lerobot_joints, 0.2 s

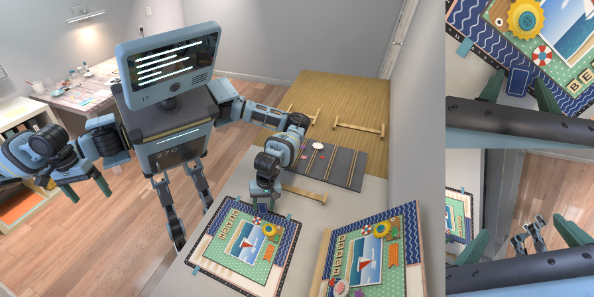R joints 137 89 -63 140 -61 103 -92, 302 -338 246, 22 13 -97, -48 -85 -22, 110. L joints 101 49 -73 117 76 -89 38, 478 197 28, 11 -11 -99, -46 -89 4, 52. Torso joints 362. Base. Camera 958 -168 819, -71 32 -63, 46 89 -7
{"right_j1.pos": 137.2, "right_j2.pos": 88.6, "right_j3.pos": -63.3, "right_j4.pos": 139.6, "right_j5.pos": -61.0, "right_j6.pos": 103.5, "right_j7.pos": -92.3, "right_grip.pos": 100, "left_j1.pos": 100.8, "left_j2.pos": 48.9, "left_j3.pos": -73.3, "left_j4.pos": 116.8, "left_j5.pos": 76.2, "left_j6.pos": -89.0, "left_j7.pos": 38.1, "left_grip.pos": 48, "t1.pos": 361.7, "forward.pos": 0.0, "left.pos": 0.0, "turn_left.pos": 0.0}

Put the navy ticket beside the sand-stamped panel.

{"right_j1.pos": 137.2, "right_j2.pos": 88.6, "right_j3.pos": -63.3, "right_j4.pos": 139.6, "right_j5.pos": -61.0, "right_j6.pos": 103.5, "right_j7.pos": -92.3, "right_grip.pos": 100, "left_j1.pos": 100.4, "left_j2.pos": 48.7, "left_j3.pos": -73.6, "left_j4.pos": 116.5, "left_j5.pos": 75.7, "left_j6.pos": -88.7, "left_j7.pos": 38.0, "left_grip.pos": 48, "t1.pos": 361.7, "forward.pos": -0.1, "left.pos": -0.1, "turn_left.pos": 0.0}
